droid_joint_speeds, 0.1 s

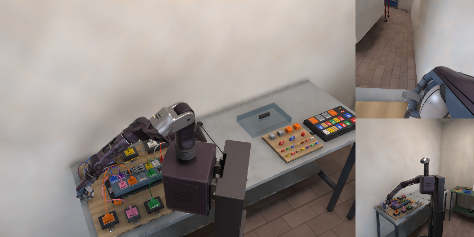R joints 67 30 -100 67 85 -27 31, 569 -72 27, -22 34 -91, 96 24 -15, 3, tips 15 28 90, 15 49 92, 6 37 55, -8 36 49, -18 35 45. Torso joints 770. Base. Camera -145 697 1311, 22 -72 -65, -97 -25 -6

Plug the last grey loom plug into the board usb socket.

[-0.20, 0.27, 0.08, 0.25, -0.03, 0.49, -0.26, 0.99, 0.000, 0.000, 0.000, 0.000, 0.000, 0.000, 0.000, 0.000, 0.000, 0.000, 0.000, 0.000, 0.000, 0.000, 0.000, 0.001, 0.000, 0.000, 0.00]
